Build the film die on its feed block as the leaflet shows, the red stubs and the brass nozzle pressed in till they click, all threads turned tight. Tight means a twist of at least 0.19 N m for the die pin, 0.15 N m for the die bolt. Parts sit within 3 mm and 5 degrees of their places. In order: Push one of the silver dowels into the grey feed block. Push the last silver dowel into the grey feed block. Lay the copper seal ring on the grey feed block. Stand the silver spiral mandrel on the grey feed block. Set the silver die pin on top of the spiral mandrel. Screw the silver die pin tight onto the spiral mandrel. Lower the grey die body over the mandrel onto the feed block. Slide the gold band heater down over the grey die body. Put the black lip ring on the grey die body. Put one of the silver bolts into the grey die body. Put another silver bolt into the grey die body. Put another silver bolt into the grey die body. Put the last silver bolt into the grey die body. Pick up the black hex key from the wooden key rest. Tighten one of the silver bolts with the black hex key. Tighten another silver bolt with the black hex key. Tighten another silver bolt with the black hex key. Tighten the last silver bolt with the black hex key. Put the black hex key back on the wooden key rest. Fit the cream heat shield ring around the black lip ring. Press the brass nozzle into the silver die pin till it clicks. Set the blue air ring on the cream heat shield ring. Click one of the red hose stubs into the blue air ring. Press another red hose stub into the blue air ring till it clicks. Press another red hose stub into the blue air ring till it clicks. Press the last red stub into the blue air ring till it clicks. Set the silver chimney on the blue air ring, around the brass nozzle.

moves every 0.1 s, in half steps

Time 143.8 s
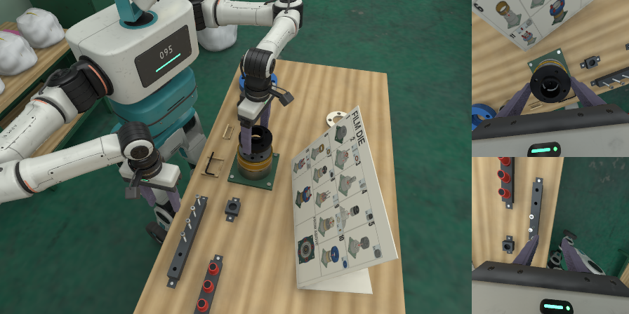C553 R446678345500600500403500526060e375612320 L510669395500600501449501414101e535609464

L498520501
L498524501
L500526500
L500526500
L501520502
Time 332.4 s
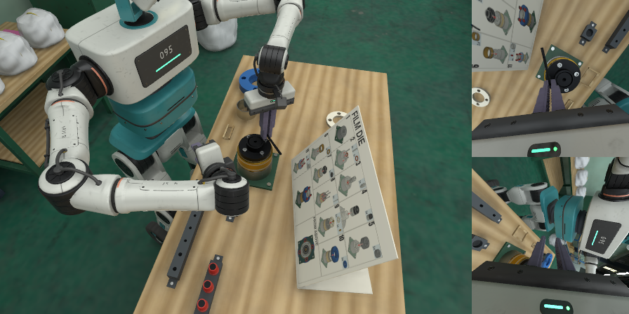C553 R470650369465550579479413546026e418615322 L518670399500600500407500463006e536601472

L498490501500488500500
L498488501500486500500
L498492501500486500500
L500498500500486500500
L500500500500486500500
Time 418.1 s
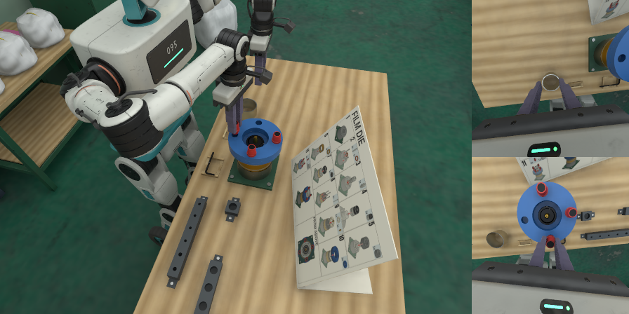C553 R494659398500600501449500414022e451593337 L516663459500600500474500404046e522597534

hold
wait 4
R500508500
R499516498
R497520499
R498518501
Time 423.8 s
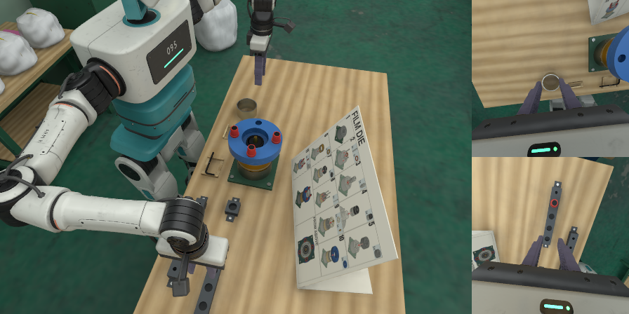C553 R474677298500600502403500525039e400610314 L516663459500600500474500404046e522597534

R482526399498536501500e507502500
R482528404497536499500e512500500
R484532414497532499500
R489544439497522499500
R496554470497510499500
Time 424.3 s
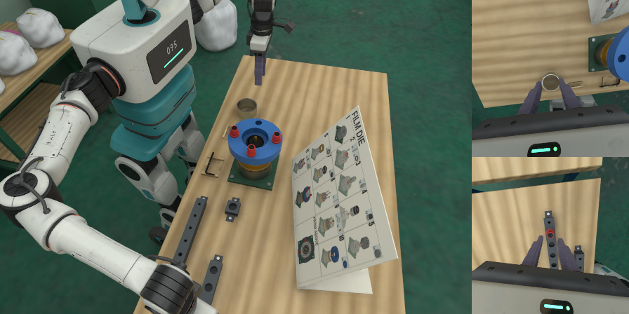C553 R469687276500600501414500551039e404612314 L516663459500600500474500404046e522597534

R500546493
hold
R503504501500500500500
hold
R500500500
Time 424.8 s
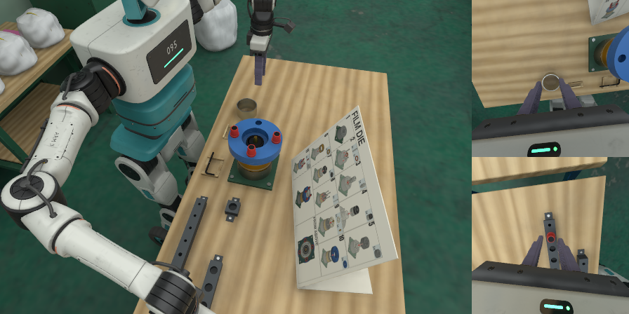C553 R469691276500600501414500551039e405614314 L516663459500600500474500404046e522597534

hold
hold
R498518501
R498536501
R498544501
R498540501
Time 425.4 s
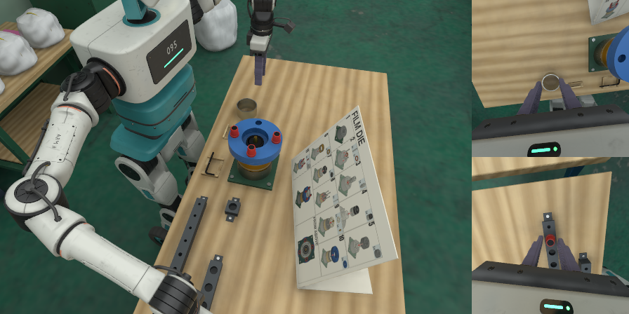C553 R469698276500600501414500551039e406616314 L516663459500600500474500404046e522597534

R498524501
R500508500
hold
R501500502500500500461
hold
R500498500
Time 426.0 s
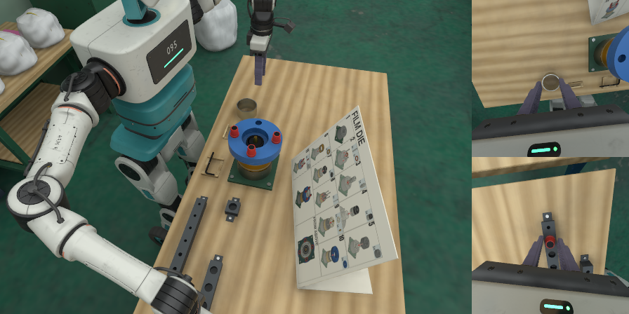C553 R469701276500600501414500551026e406617314 L516663459500600500474500404046e522597534

hold
hold
hold
R500478500
R500454500
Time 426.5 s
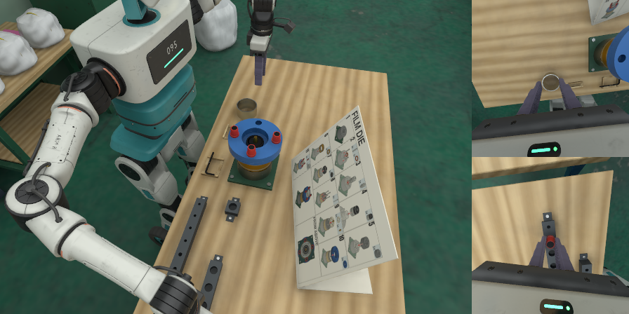C553 R469697276500600500414500551022e406617314 L516663459500600500474500404046e522597534

R501442506
R505440516500498500500
R516444542500486500500
R524450567500474500500
R527456584500468500500e494482501
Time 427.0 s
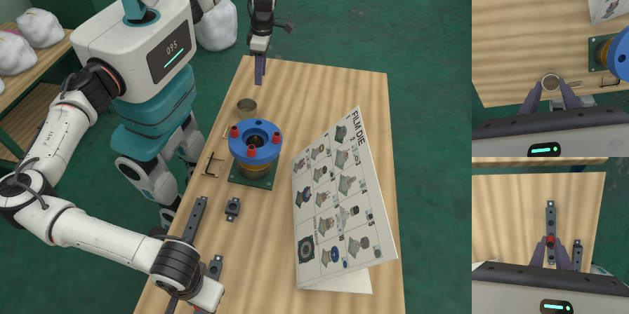C553 R473682287501600500408501539022e402613314 L516663459500600500474500404046e522597534

R529460592501468502500e499480503
R531462595503468501500e508482502
R531462595503468501500
R530460594503468501500
R530460594501468502500
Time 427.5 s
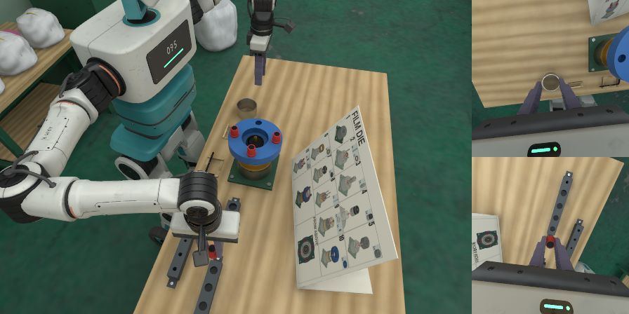C553 R480673310500600500401500513022e405608315 L516663459500600500474500404046e522597534

R532460593500468500500
R533462594502468499500
R530462594503468501500e544470511
R530460594503468501500
R532460593500468500500
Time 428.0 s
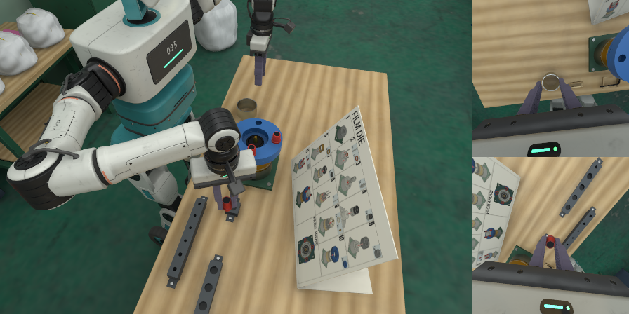C553 R489660338500600500402500479022e416601317 L516663459500600500474500404046e522597534

R532460593500468500500
R530460594502468499500
R530462594503468501500
R531464595501468502500e564466536
R531466595500468500500e562464542
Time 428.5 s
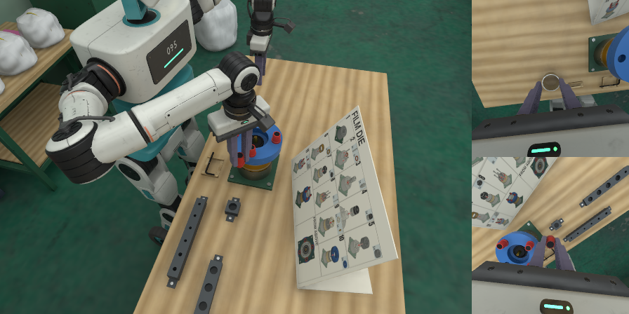C553 R498650364499600500413499451022e433593325 L516663459500600500474500404046e522597534

R532472597502468499500
R533482599502468499500
R533494599502468499500
R533502599502468499500
R533510599502468499500e562494561
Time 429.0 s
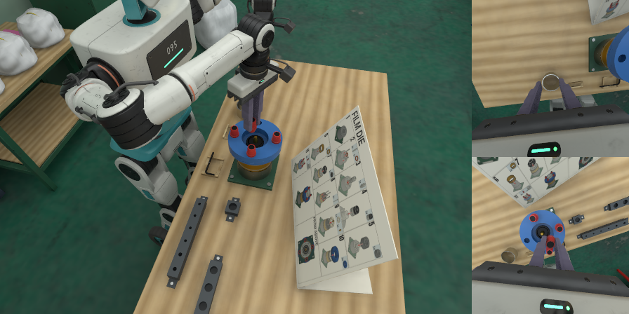C553 R507647391499600500432500427022e451589338 L516663459500600500474500404046e522597534

R533518599500468500500
R530526589500470500500
R526534575502474499500
R515538545
R505538516501496497500
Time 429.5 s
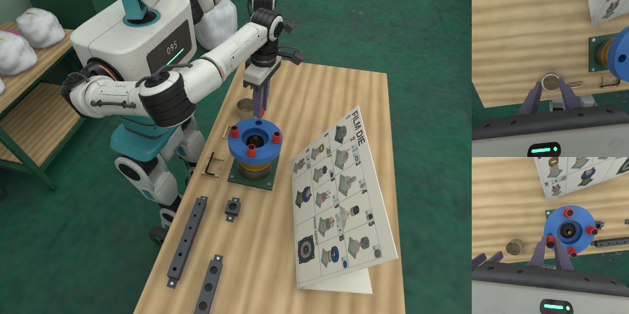C553 R513656410499600500449499414022e465591353 L516663459500600500474500404046e522597534

R501530502
R499520498
R500510500
R502504499
hold
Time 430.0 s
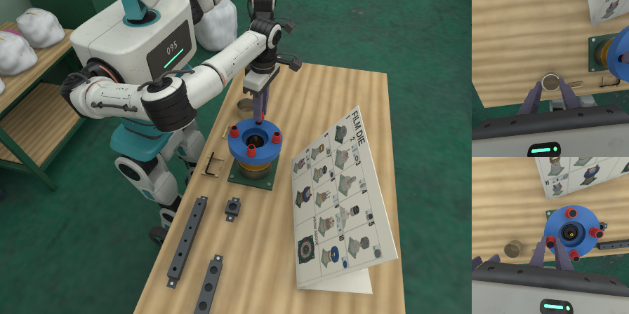C553 R513660410499600500449500414022e465594352 L516663459500600500474500404046e522597534

hold
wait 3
R496508500
R492514502
R494518501
R498518501
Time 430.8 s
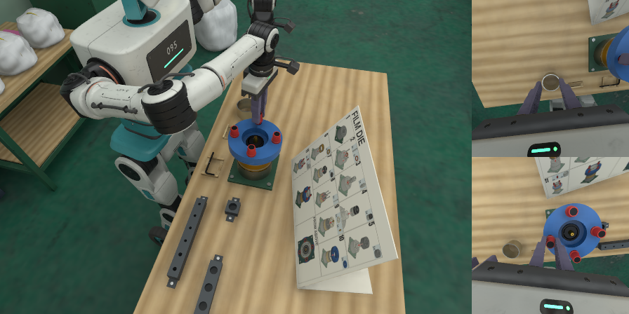C553 R512662410500600500449500414022e465595352 L516663459500600500474500404046e522597534

R500512500
hold
hold
R500498500
R500486500
R500484500
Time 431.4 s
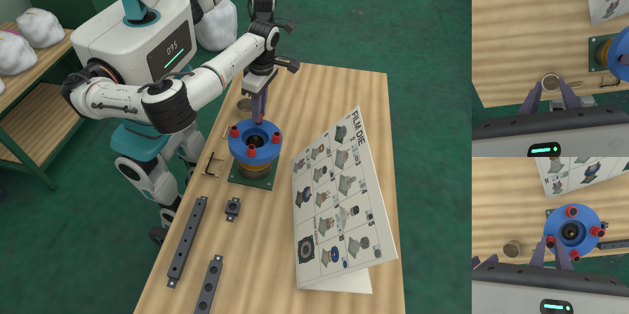C553 R512660410500600500449500414022e465594352 L516663459500600500474500404046e522597534

R500492500
hold
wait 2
R503508501
R503516501
R502522499
